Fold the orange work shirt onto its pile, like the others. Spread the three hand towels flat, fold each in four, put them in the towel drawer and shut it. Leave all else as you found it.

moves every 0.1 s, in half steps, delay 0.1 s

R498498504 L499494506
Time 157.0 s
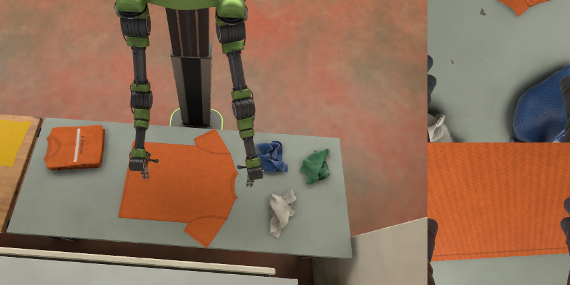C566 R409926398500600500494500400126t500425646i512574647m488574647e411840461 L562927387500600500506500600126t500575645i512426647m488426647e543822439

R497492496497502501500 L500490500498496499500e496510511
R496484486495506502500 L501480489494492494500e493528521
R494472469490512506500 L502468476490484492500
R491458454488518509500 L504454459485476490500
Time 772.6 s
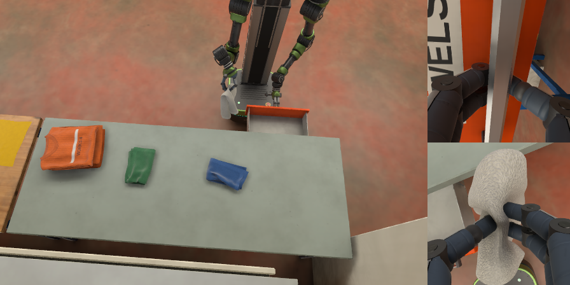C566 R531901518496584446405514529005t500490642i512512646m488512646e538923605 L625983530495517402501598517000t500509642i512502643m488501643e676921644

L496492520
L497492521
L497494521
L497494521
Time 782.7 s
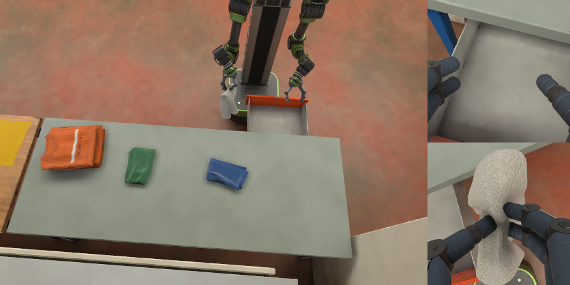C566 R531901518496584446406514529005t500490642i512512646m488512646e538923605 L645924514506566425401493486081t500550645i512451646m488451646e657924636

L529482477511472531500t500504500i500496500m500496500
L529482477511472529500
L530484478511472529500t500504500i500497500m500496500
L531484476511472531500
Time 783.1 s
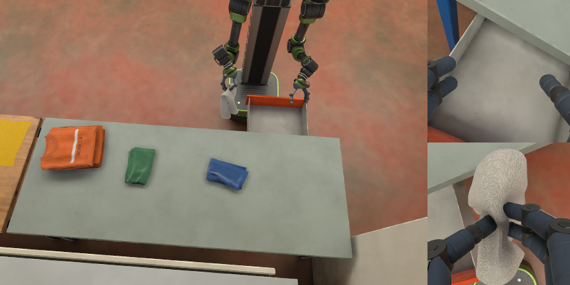C566 R531901518496584446406514529005t500490642i512512646m488512646e538923605 L650921509505572431408476468088t500553645i512448646m488448646e656925629

L531484476511472531500t500503500i500497500m500497500
L529484477511472531500i500497500
L529484477511472531500t500503500i500496500m500496500
L529484477511472531500m500497500
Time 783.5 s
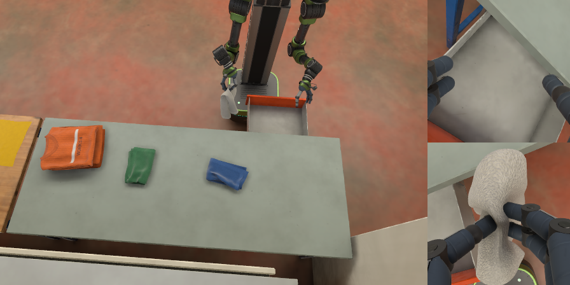C566 R531901518496584446406514529005t500490642i512512646m488512646e538923605 L655919505502578437421462451094t500556646i512445647m488445646e657926622

L530484478511472529500t500503500i500497500m500497500
L525486479509476525500
L519488485507482520500
L511492492
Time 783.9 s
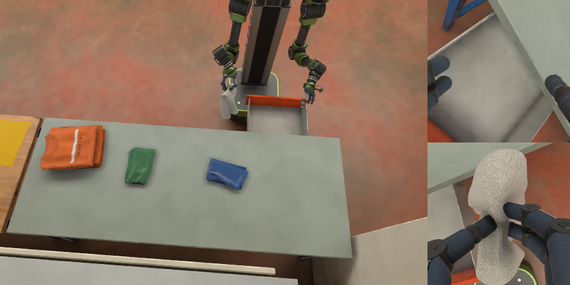C566 R531901518496584446406514529005t500490642i512512646m488512646e538923605 L659917501498582442437454438099t500559646i512442647m488443647e658926616

L505496498
L502498501500498500500
hold
hold
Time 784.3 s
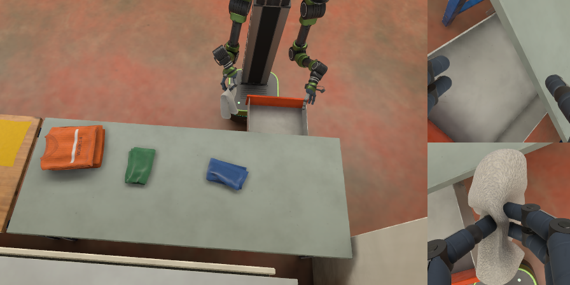C566 R531901518496584446406514529005t500490642i512512646m488512646e538923605 L660916500497582443439453436100t500559646i512442647m488442647e658926615

L499498502
R501490503e500492500 L499490502e500492500
R501476503e500476500 L499476502e500476500
R501456503e499460497 L501458503e500460500
R499442502e498450492 L501442503e500452496
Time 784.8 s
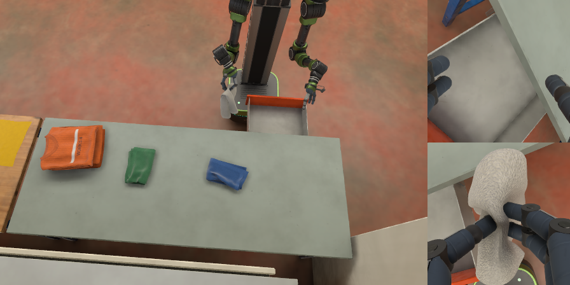C566 R531899518496584446406514529005t500490642i512512646m488512646e538919605 L660914500498582443439454436100t500559646i512442647m488442647e658922615

R499438502e497446489 L501438503e501450494
R499440502e498448492 L501440503e501450494
R501446503e499450497 L499448502e501450498
R501448503e500450500 L501450503e500450500
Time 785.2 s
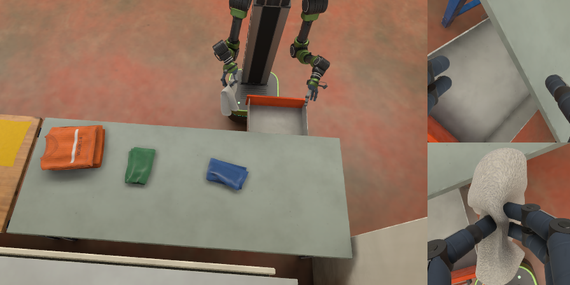C566 R531888518496584446406514529005t500490642i512512646m488512646e537910604 L660903501497582443439453436100t500559646i512442647m488442646e659913614

R501450503e500450500 L501450503e500450500
R501450503e500450500 L501450503e500450500
R499454502e503452504 L499454502e499450502
R500466500e506456510 L499466502e498454508
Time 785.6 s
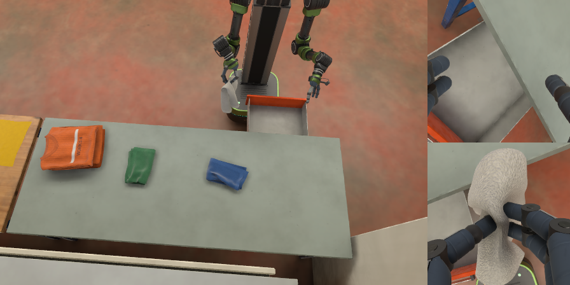C566 R531879518496584446405514529005t500490642i512512646m488512646e537901604 L660894501498582443439453436100t500559646i512442647m488442646e659904614

hold
R501494503
L502498501
R501496503
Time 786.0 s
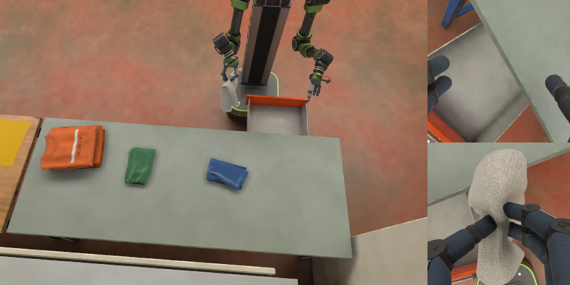C566 R531877518496584446406514529005t500490642i512512646m488512646e538898605 L660891501498582443439454436100t500559646i512442647m488442646e658901615

hold
hold
hold
hold
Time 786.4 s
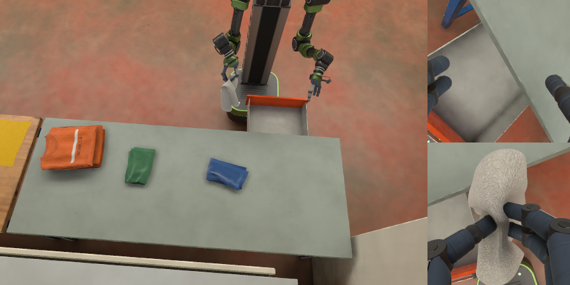C566 R531876518496584446406514529005t500490642i512512646m488512646e538898605 L660891500498582443439454436100t500559646i512442647m488442647e658901615

hold
hold
hold
hold
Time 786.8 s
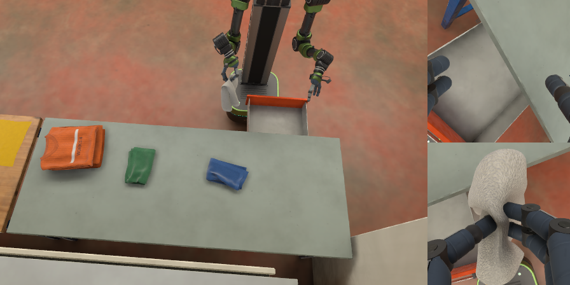C566 R531876518496584446406514529005t500490642i512512646m488512646e538898605 L660891500498582443439454436100t500559646i512442647m488442646e658901615

hold
hold
hold
hold
